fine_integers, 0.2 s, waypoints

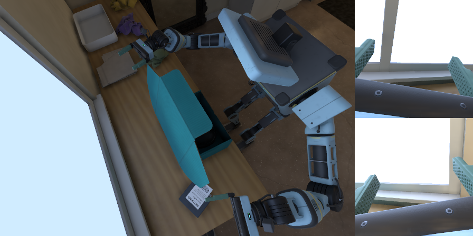R 682 -381 1131, 96 26 5, 26 -96 8, 109. L 666 389 1136, 95 -32 5, -32 -95 0, 110. Base. Camera 679 298 1755, -11 -40 -91, -89 44 -9
68201,-38065,113094,-20413,-3553,-21799,10888,66601,38932,113563,19913,-3280,20973,10971,0,0,0

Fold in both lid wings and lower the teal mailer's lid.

67843,-38036,113177,-20270,-3604,-21971,10888,67851,39029,113431,20129,-3798,22049,10971,15,6,0
